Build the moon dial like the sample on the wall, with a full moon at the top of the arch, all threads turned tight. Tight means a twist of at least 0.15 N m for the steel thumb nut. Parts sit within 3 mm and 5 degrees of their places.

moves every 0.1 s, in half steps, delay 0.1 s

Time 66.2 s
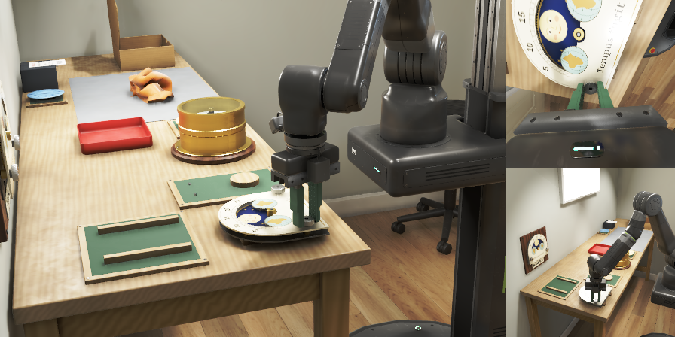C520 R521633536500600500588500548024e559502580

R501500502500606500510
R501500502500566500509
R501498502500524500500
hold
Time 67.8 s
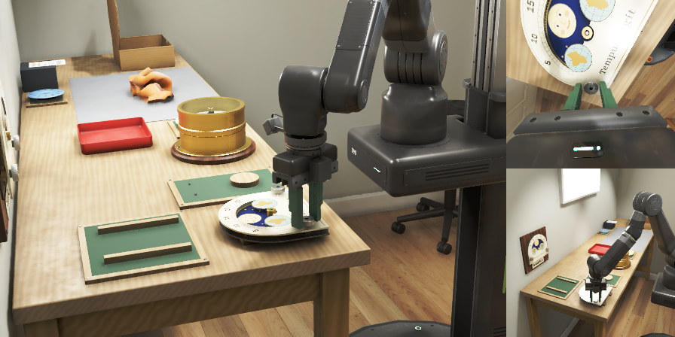C520 R521633536500600501567500574033e559503580

R501498504499386498500
R501498504499386498500
R501500502500388500500
R501500502500388500500
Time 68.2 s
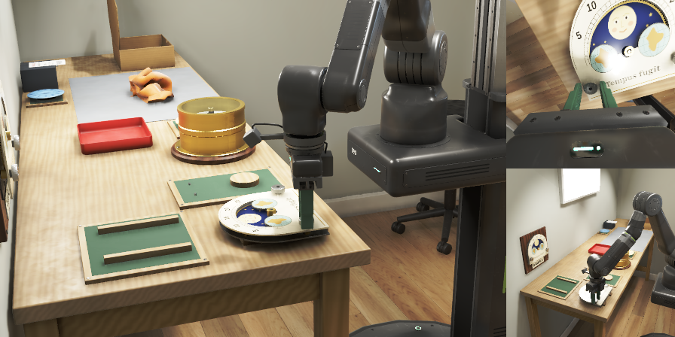C520 R521633536500600500489500599033e559502580

R501498502500388500500
R501498502500388500500
R501498502500386500500
R501498502500386500500
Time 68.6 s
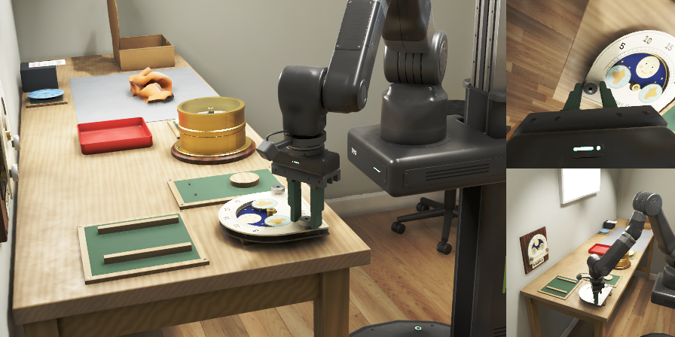C520 R521633536500600500426500567033e559503580

R501498502500388500500
R501498502500388500500
R501500502500388500500
R501498502500388500500
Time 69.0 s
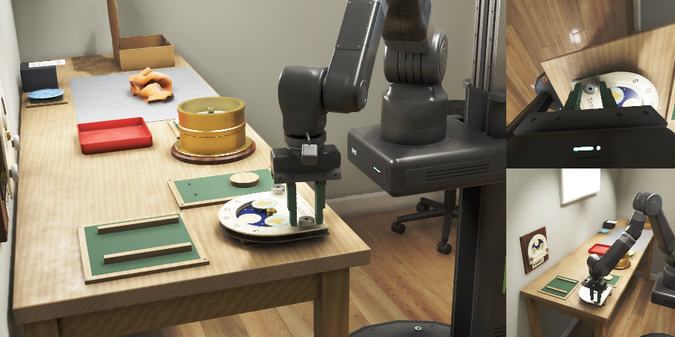C520 R521633536500600500402500480033e559503580

R501498502500386500500
R501498502498386501500
R501500502500388500500
R501498504500388500500
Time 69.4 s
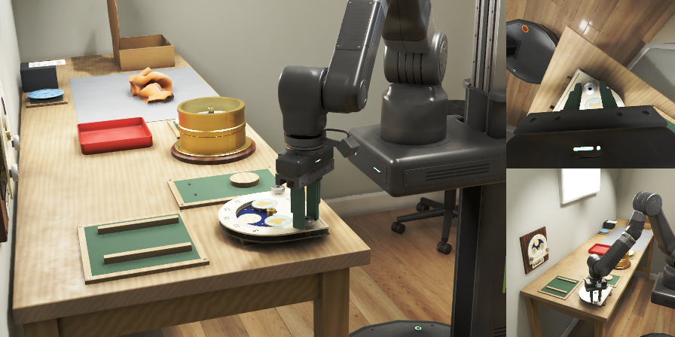C520 R521633536500600500449500414033e559503580

R503498501500386500500
R501498502500388500500
R501498502500388500500
R501498502500388500500
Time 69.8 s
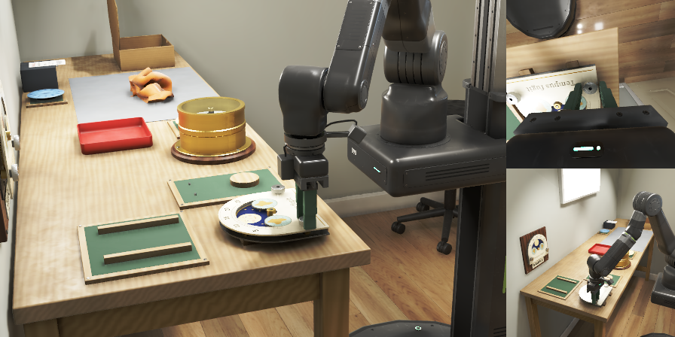C520 R521633536500600500529500404033e559503580

R501498502500394500500
R501500502500432500500
hold
hold
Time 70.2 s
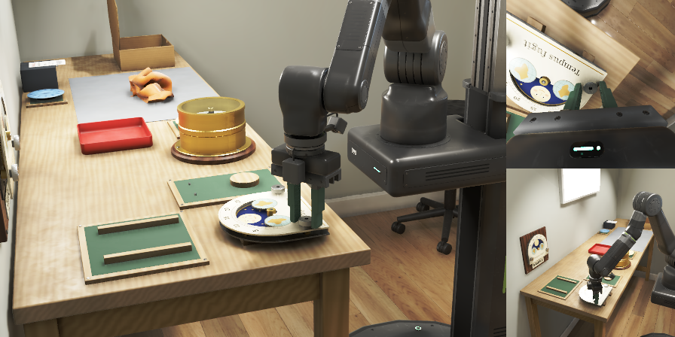C520 R521633536500600501579500439033e559503580

R501498504500500500467
hold
hold
R501498502
hold
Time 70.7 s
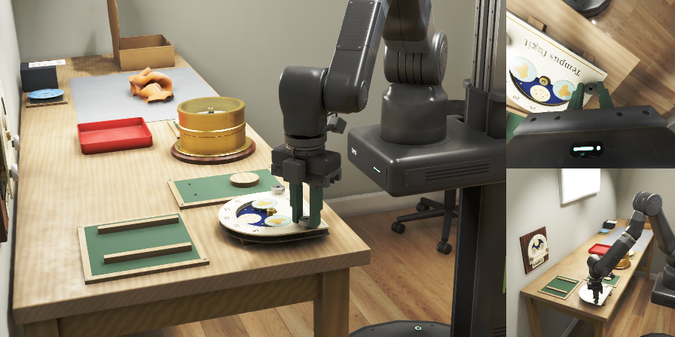C520 R521633536500600501579500439024e559503580

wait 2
R501498502498546501500
R501498502498594501500
R501498502500612500500
R501498502499612498500
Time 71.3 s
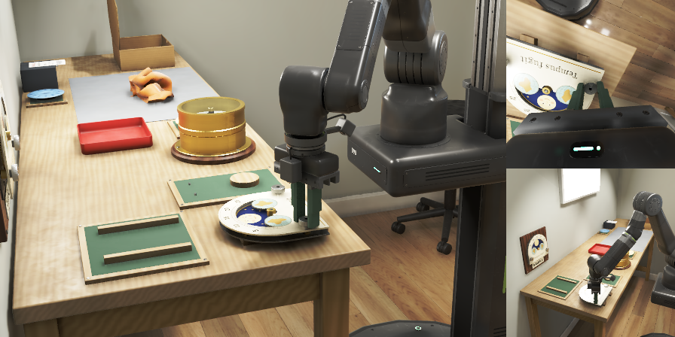C520 R521633536500600500563500422024e559503580

R501498502500612500500
R501498502500612500500
R501498502500612500500
R501498502500614500500
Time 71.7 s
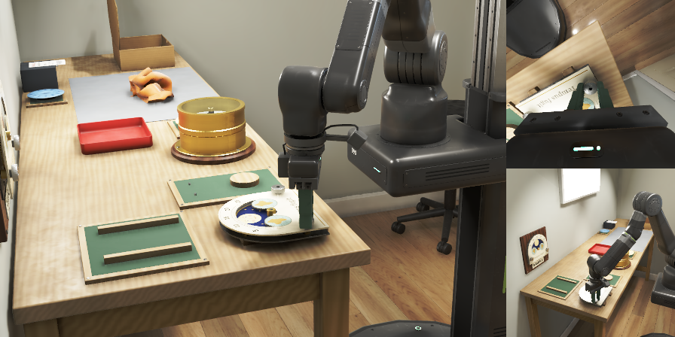C520 R521633536500600500475500403024e559503580

R501498502500614500500
R501498502500612500500
R501498502500612500500
R501498502500612500500
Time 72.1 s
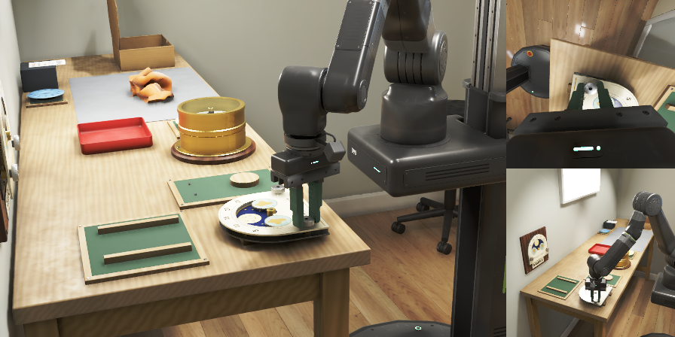C520 R521633536500600500412500453024e559503580

R501498502500614500500
R501498502500614500500
R501498502500612500500
R501498502500612500500
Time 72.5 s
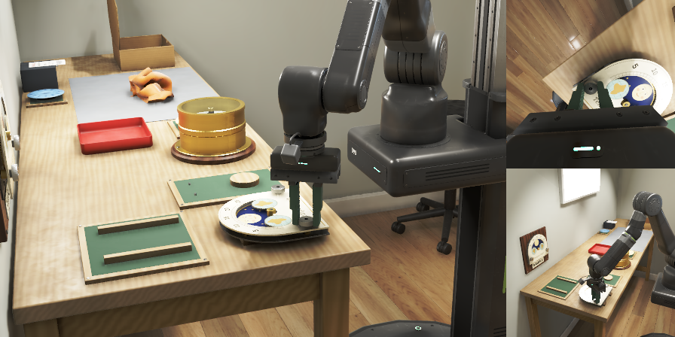C520 R521634536500600500406500534024e559503580

R501498502500612500500
R501498502500612500500
R501498502500614500500
R501498502500614500500
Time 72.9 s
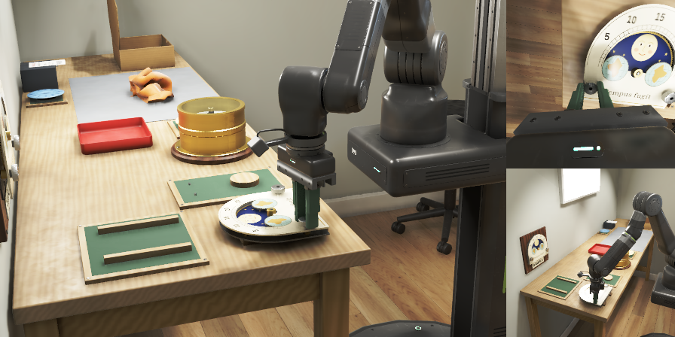C520 R521634536500600500462500592024e559503580

R501498502500612500500
R501498502500612500500
R501498502500614500500
R501498502500614500500
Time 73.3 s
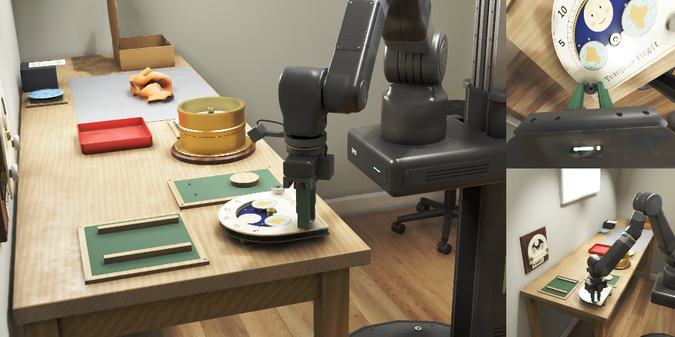C520 R521634536500600500543500590024e559503580

R501498502500612500500
R501498502500612500500
R501498502500612500500
R501498502500606500510
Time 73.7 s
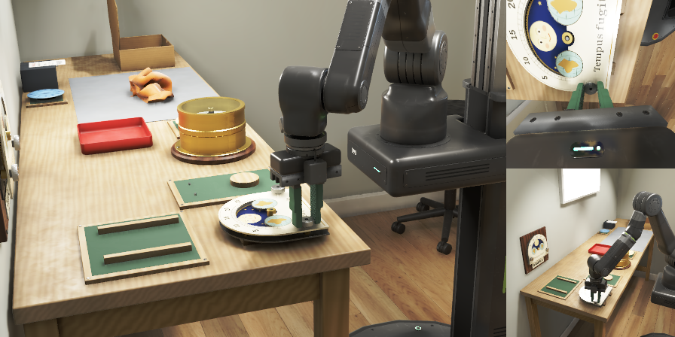C520 R521634536500600500592500539024e559503580

R501498502500568500509
hold
hold
hold
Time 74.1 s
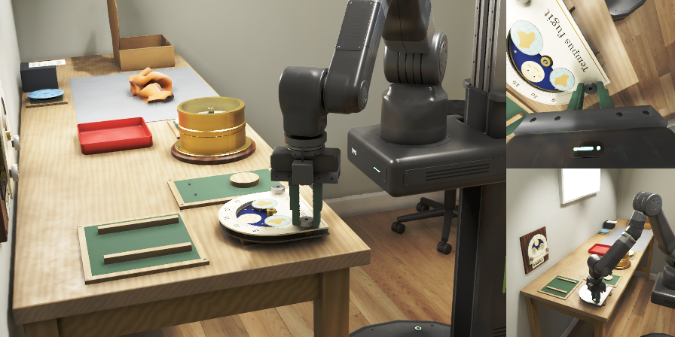C520 R521634536500600500598500479024e559503580

hold
R501500502500492500500
R501500502500454500500
R501498502500414500500
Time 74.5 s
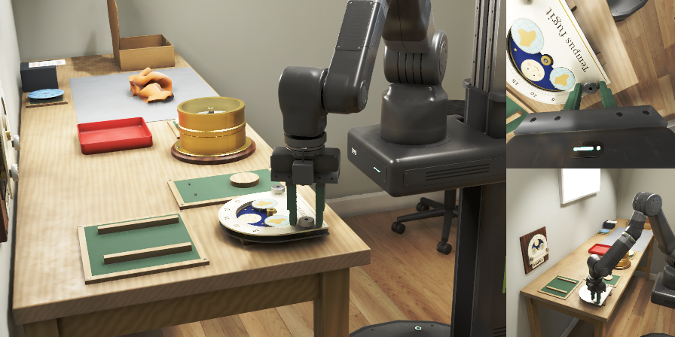C520 R521634536500600500598500481033e559503580

R501498502500392500500
R501498502500388500500
R501498502500388500500
R501498502500388500500
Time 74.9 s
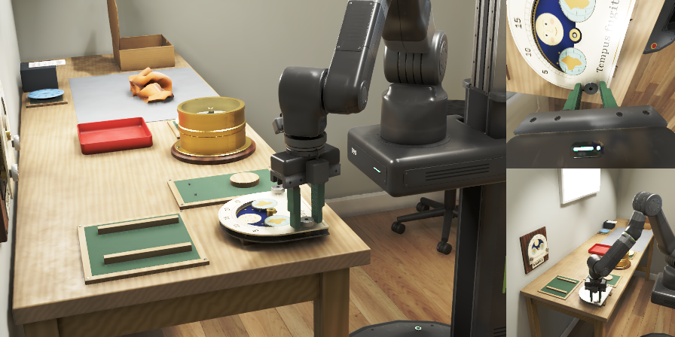C520 R521634536500600500581500559033e559503580

R501498504500388500500
R501498504500388500500
R501498502500388500500
R501500502500388500500
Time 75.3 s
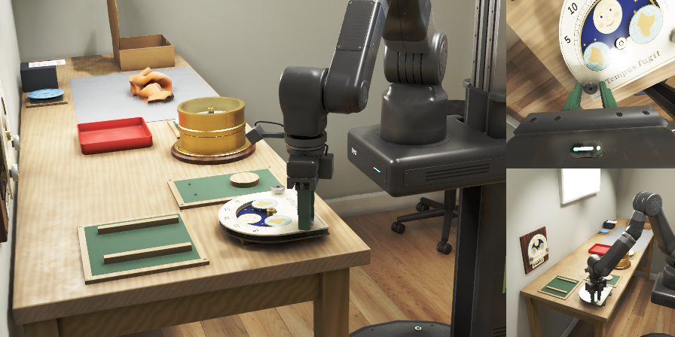C520 R521634536500600500511500599033e559503580

R501500502500388500500
R501498502500388500500
R501498502500388500500
R501498502500396500500
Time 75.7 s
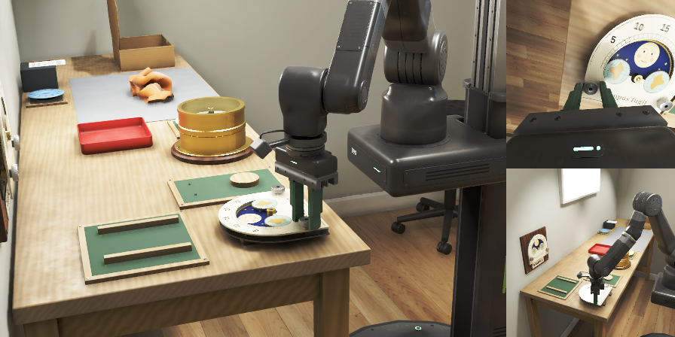C520 R521634536500600500434500575033e559503580

R501498502500434500500
hold
hold
R501498502500500500467
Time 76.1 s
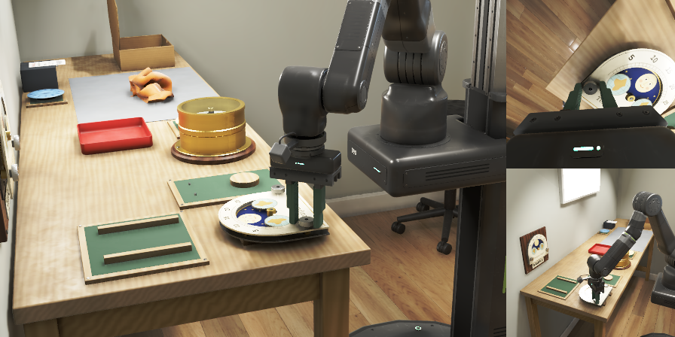C520 R521634536500600500410500544033e559503580

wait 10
R500500504
hold
hold
R500500504500546500500
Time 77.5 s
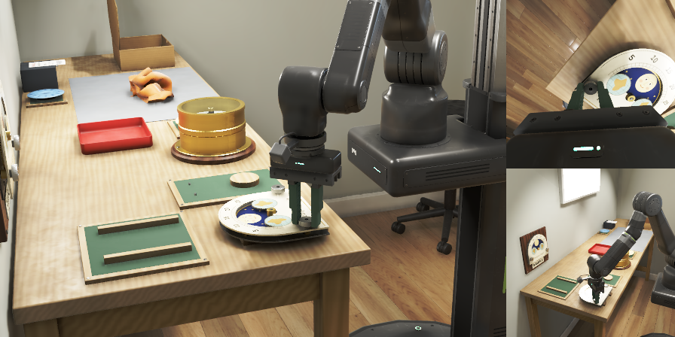C520 R521634536500600500410500544025e559503580

R500500504500592500500
R499500503500612500500
R501500502500610500500
R501500502500584500500
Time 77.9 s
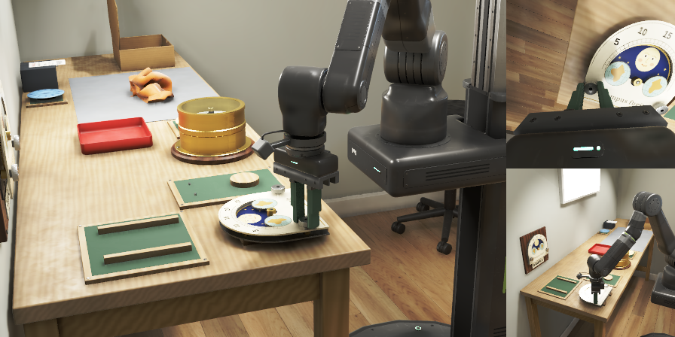C520 R521634536500600500445500583025e559503580

R501500502500554500500
R501500502500540500500
R501500502500538500500
R501500502500538500500
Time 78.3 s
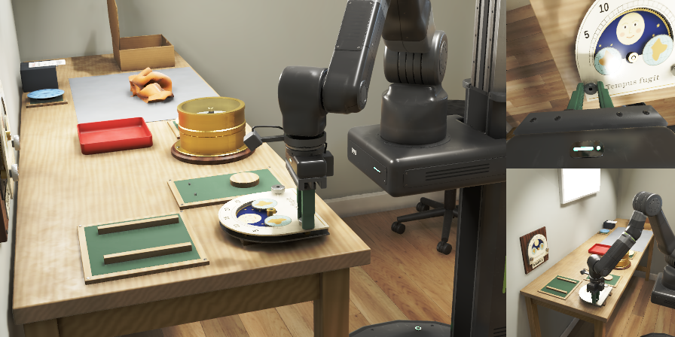C520 R521634536500600500490500599025e559503580

R501500502500536500500
R501500502500536500500
R501500502500536500500
R501500502500536500500
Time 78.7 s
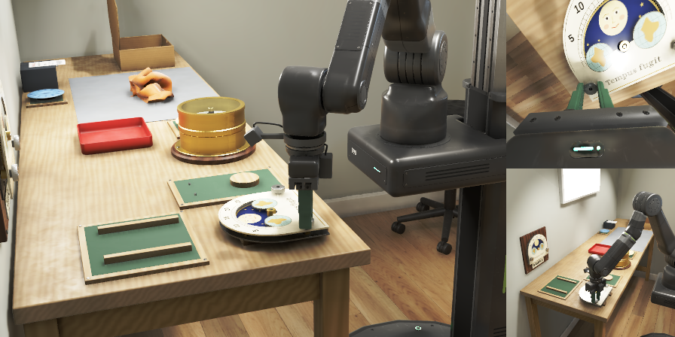C520 R521634536500600500517500598025e559503580

R501500502500536500500
R501500502500536500500
R501500502500536500500
R501500502500536500500
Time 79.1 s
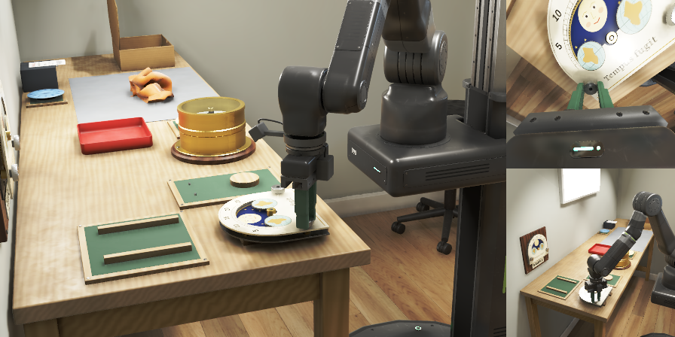C520 R521634536500600500540500592025e559503580

R501500502500536500500
R501500502500528500500
R501498502500492500500
hold
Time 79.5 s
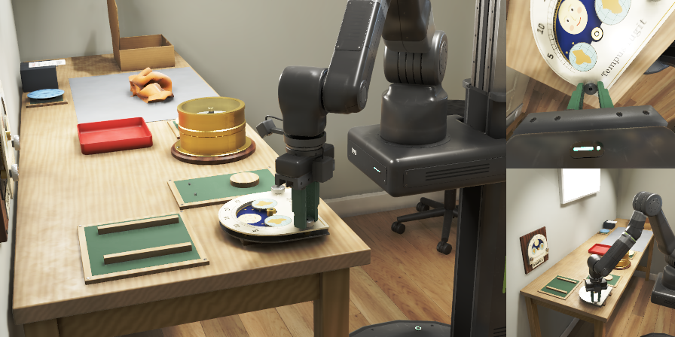C520 R521634536500600500563500578025e559503580

hold
hold
hold
R501498502500520500500
R501498502500540500500
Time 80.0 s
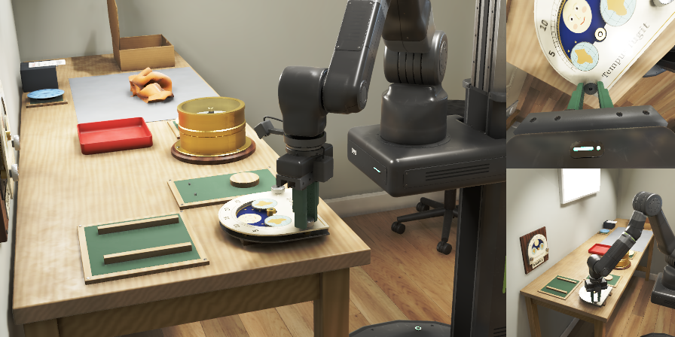C520 R521634536500600500557500582024e559503580

R501498502500548500500
R501498502500550500500
R501498502498550501500
R501498502498546501500
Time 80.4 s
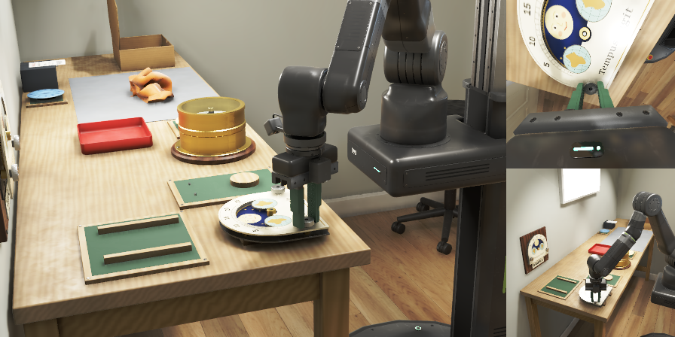C520 R521634536500600501579499561025e559503580

R501498502500530500500
R501498502500512500517
hold
hold
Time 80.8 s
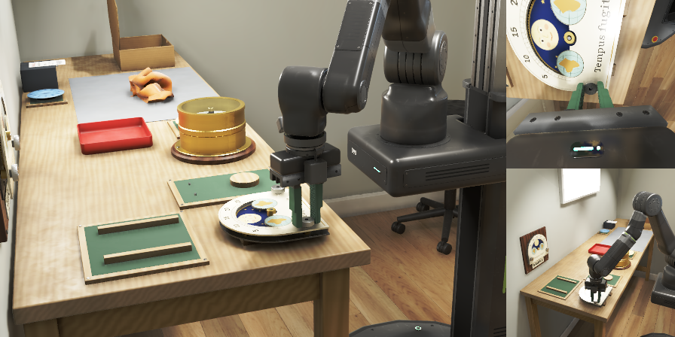C520 R521634537500600500591500542024e559503580

hold
hold
hold
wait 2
R500486504
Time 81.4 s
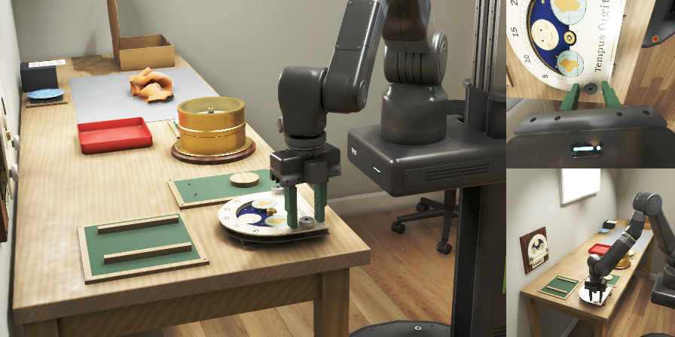C520 R521634536500600500591500542042e559503580

R498472511500498500500
R492472535500490500500
R487480561500480500500
R478490583500472500500
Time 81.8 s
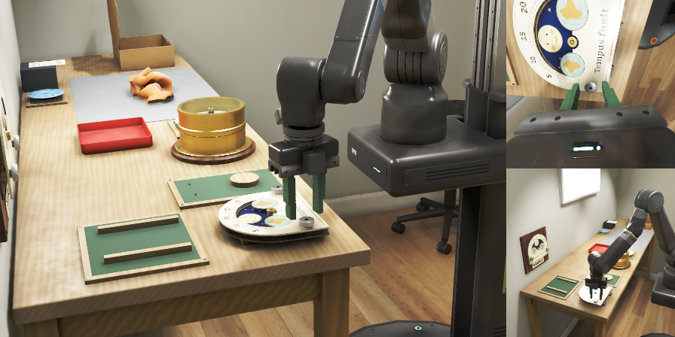C520 R520630539500600500589500545042e560500584

R475494597500466500500
R474496604500464500500
R475496602500464500500
R478498588501466502500
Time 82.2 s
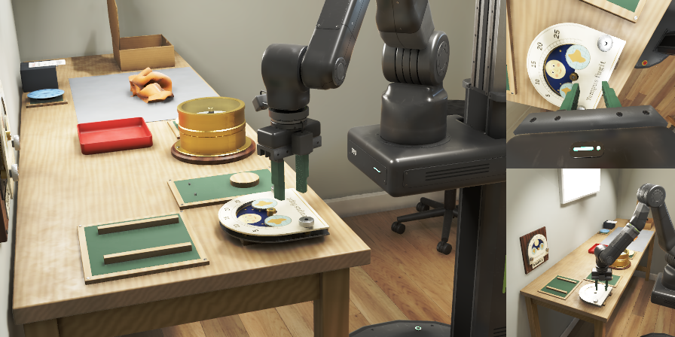C520 R515628559500600500576500564042e557495594

R484502570501466502500
R490512547502464499500
R495522526502466499500
R498524511500472500500
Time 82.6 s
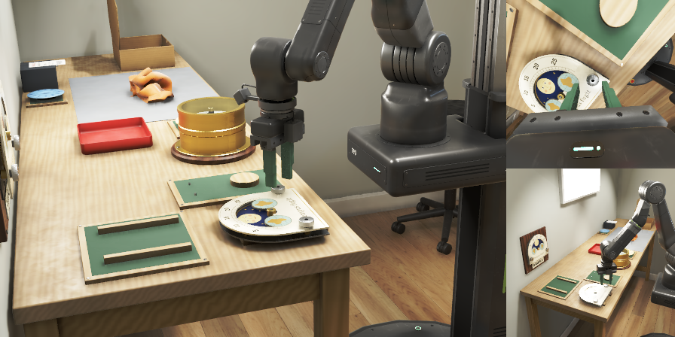C520 R511628573500600499560501580042e554493601

R500518504501480502500
R501510502501490502500
R503502501500496500500
R501498502
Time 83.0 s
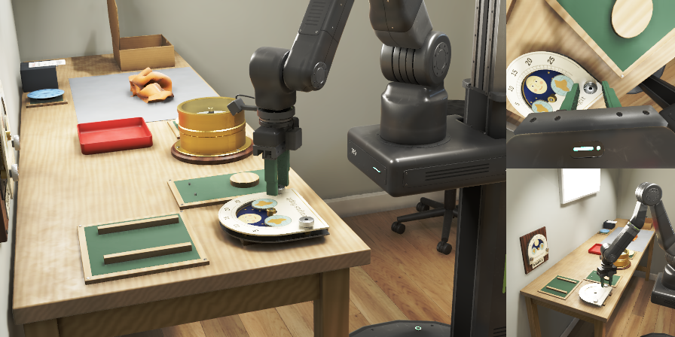C520 R510633575500600500544500590042e551495598

R501498502500500500460
R501500502500500500460
R501500502500500500460
R501498502
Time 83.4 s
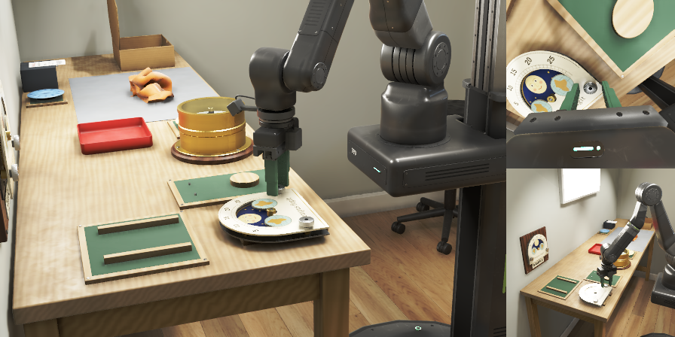C520 R510633575500600500543500590038e551495598

R501498502498500501473
hold
R501498502500500500500
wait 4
R501498502500514500500
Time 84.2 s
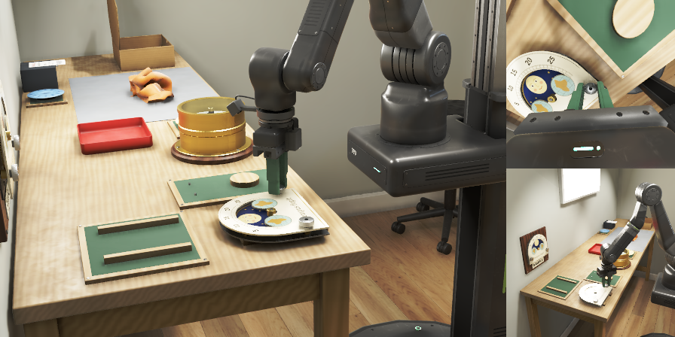C520 R510633575500600500543500590024e551495598

R501498502500530500500
R501498502500536500500
R501498502500536500500
R503498501498536501500
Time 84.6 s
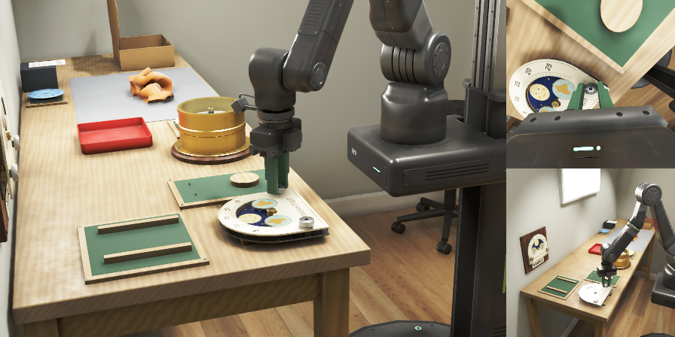C520 R510633575500600500557500582024e551495598

R503498501498538501500
R501498502500538500500
R501498502500536500500
R501498502500528500500
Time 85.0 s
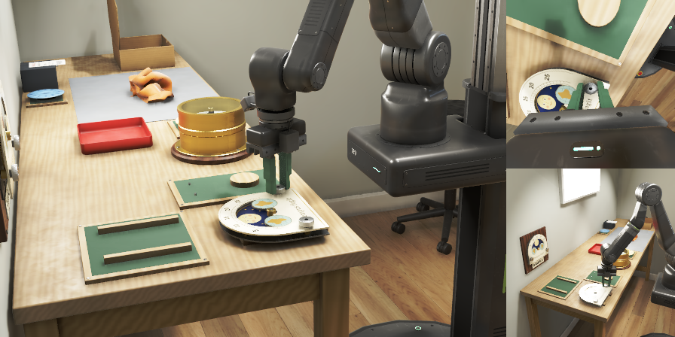C520 R510633575500600500578500563025e551495598

R501498502500520500500
R501498502500514500500
R501498502498514501500
R501498502498514501500
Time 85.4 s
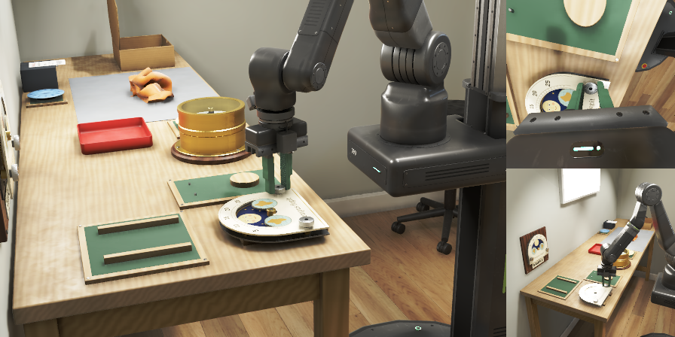C520 R510633575500600500585500553025e551495598

R501498502500514500500
R501498502500522500500
R501498502500532500500
R501498502500536500500
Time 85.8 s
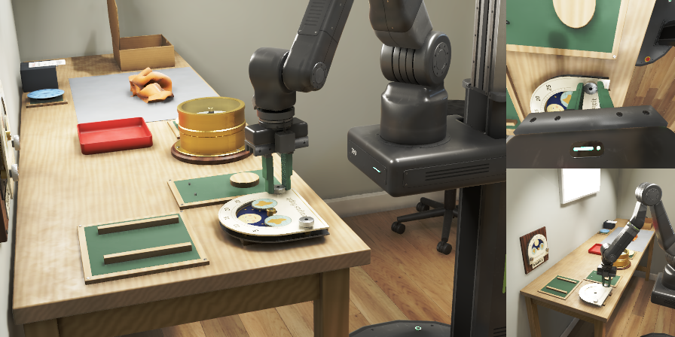C520 R510633575500600500592500539025e551495598

R501498502500536500500
R500498500500536500500
R500498500500536500500
R500498500498528501500
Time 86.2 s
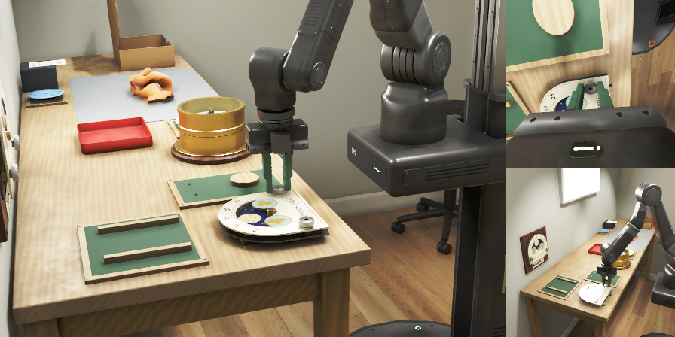C520 R510633575500600500599500515025e551495598

R501498502498518501500
R501498502500514500500
R501498502500514500500
R501498502500514500500
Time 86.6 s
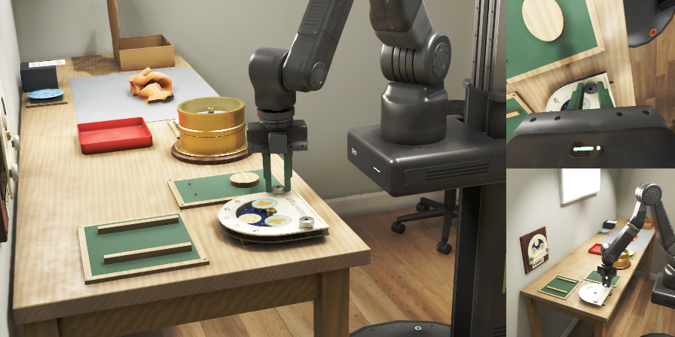C520 R510633575500600500600500502025e551495598

R501498502500516500500
R501498502500522500500
R501498502501528502500
R501498502501522502500
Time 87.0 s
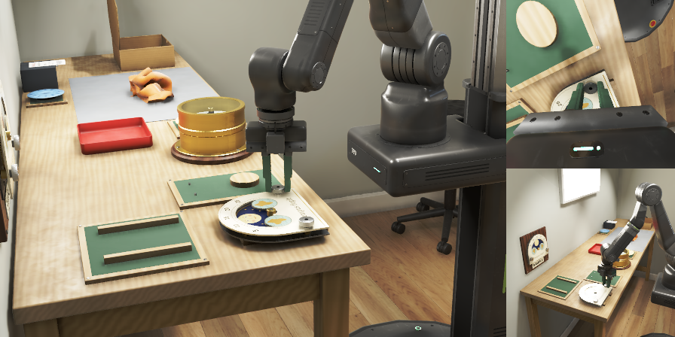C520 R510633575500600500599500489025e551495598

hold
hold
hold
R501498502500502500510
R501498502498502501509
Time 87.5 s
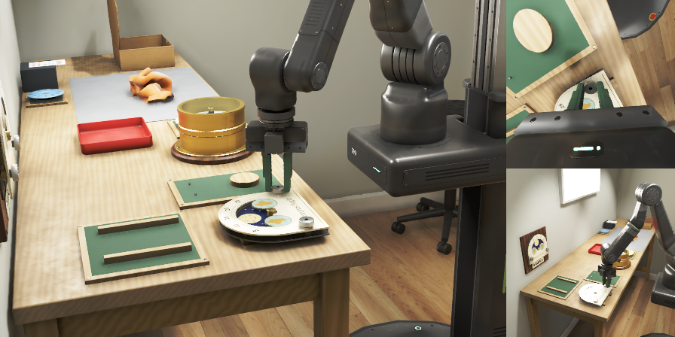C520 R510633575500600500598500482024e551495598

hold
hold
R501500502500492500500
R501500502500454500500
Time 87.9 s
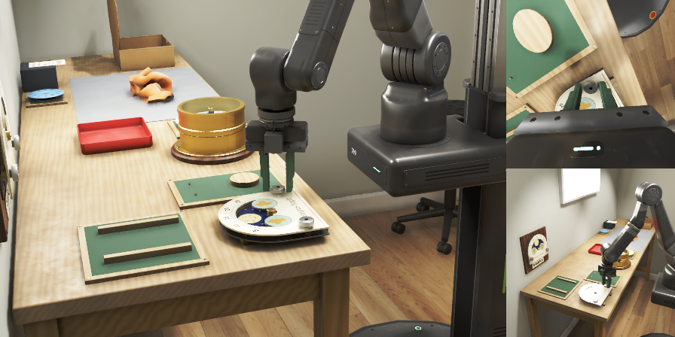C520 R510633575500600500598500482033e551494599

R501500502502412499500
R501498504500392500500
R501498502500388500500
R501498502500388500500
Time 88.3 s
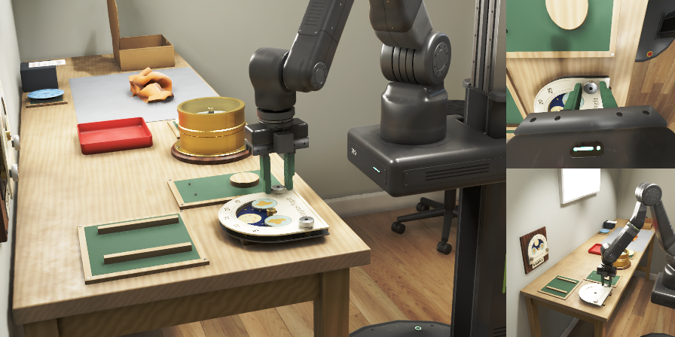C520 R510633575500600500590500544033e551495598

R503500501500388500500
R501498502500388500500
R501498502500388500500
R501498502500388500500
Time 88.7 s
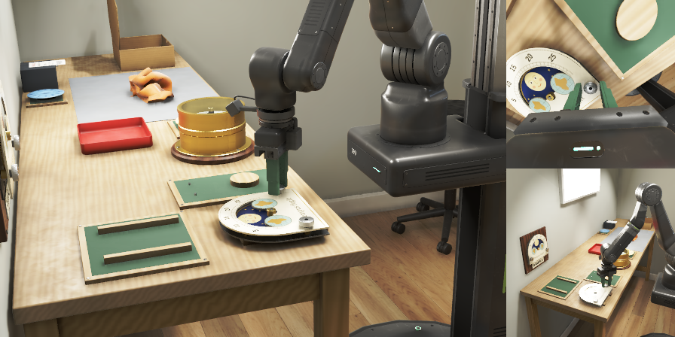C520 R510633575500600500528500596033e551495598

R501500502500386500500
R501500502500386500500
R501498502500396500500
R501498502500434500500
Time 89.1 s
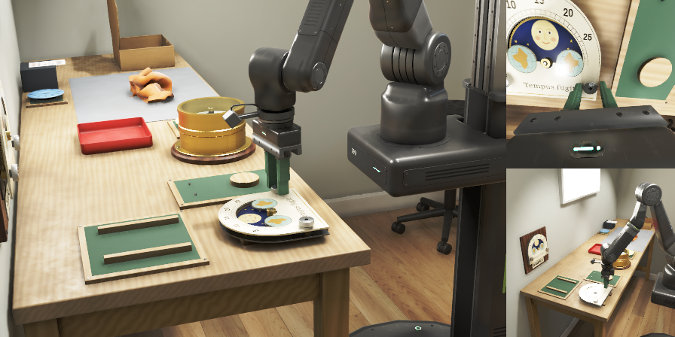C520 R510633575500600500448500586033e551495598

hold
R501500502500496500500
R501498502500500500467
hold
hold
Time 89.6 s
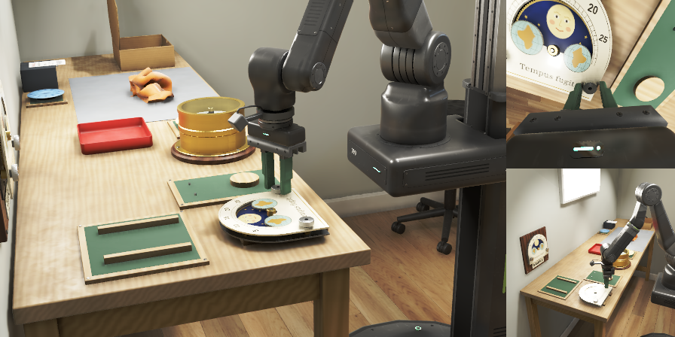C520 R510633575500600500432500574033e551495598

hold
hold
hold
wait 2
R501500502498528501500
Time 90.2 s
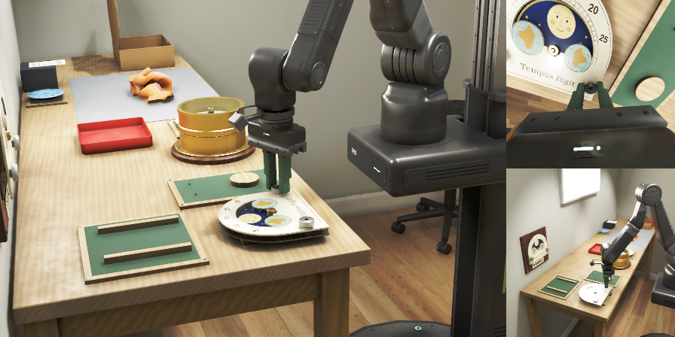C520 R510633575500600500433500574024e551495598

R501500502500556500500
R501498502500498500500
hold
hold
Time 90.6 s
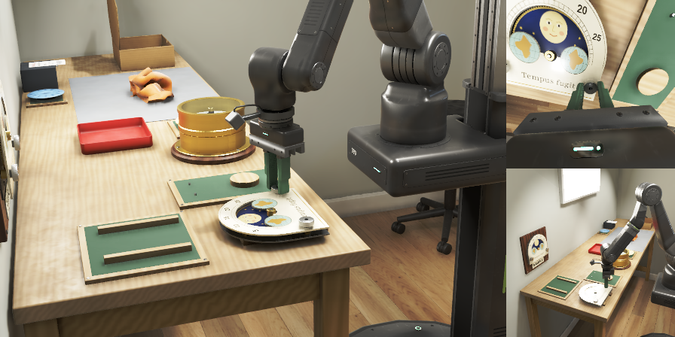C520 R510633575500600500438500579025e551495598

hold
hold
R501498502500518500500
R501498502500538500500
R501498502500548500500
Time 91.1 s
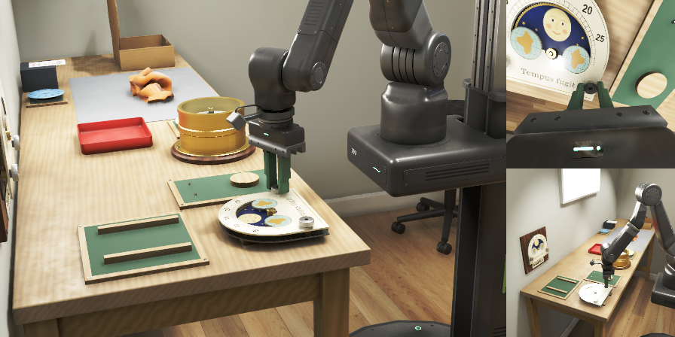C520 R510633575500600500440500580025e551495598

R501498502500550500500
R501498502500550500500
R501500502500546500500
R503500501500530500500
